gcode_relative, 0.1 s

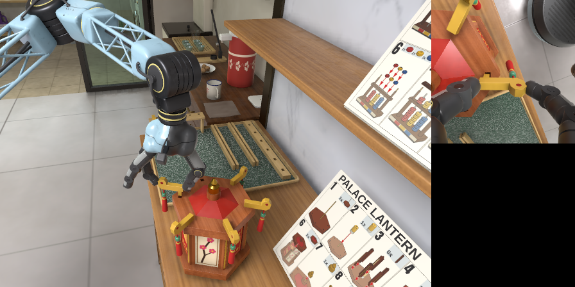R 516 -327 1020, -4 6 -100, -59 80 7, 57, tips 0 -42 176, 30 96 176, 0 38 177, -30 95 176. Base. Camera 174 -806 1533, 59 57 -57, 71 -70 3

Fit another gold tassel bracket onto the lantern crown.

G91 G1 X0.1 Y0.2 Z-1.9 A0.3 B-0.4 C0.0 S41.9
